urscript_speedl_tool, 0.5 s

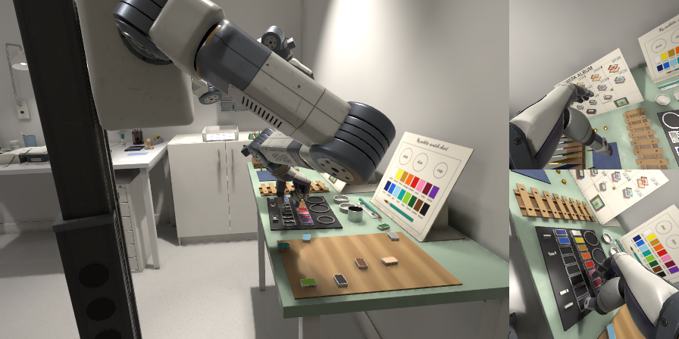R 95 345 804, 1 100 0, 76 0 65, 25, tips 15 19 124, 15 75 125, 7 43 74, -10 40 66, -22 38 59. L 169 50 1106, 0 100 0, -94 0 -34, 96, tips 15 12 123, 21 -106 124, 4 -106 125, -13 -107 122, -28 -104 102. Base. Camera 398, -1 28 96, 100 3 0

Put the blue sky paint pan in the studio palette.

speedl(in_tool([-0.130, -0.068, 0.002, 0.00, 0.01, -0.73]), a=5) # right
rq_move(189) # right
set_thumb([0.000, 0.000, 0.000]) # right
set_index([0.000, 0.000, 0.000]) # right
set_middle([0.000, 0.000, 0.000]) # right
set_ring([0.000, 0.000, 0.000]) # right
set_little([0.000, 0.000, 0.000]) # right
speedl(in_tool([0.000, 0.000, 0.000, 0.00, 0.00, 0.00]), a=5) # left
rq_move(0) # left
set_thumb([0.000, 0.000, 0.000]) # left
set_index([0.000, 0.000, 0.000]) # left
set_middle([0.000, 0.000, 0.000]) # left
set_ring([0.000, 0.000, 0.000]) # left
set_little([0.000, 0.000, 0.000]) # left
set_base([0.000, 0.000, 0.000])
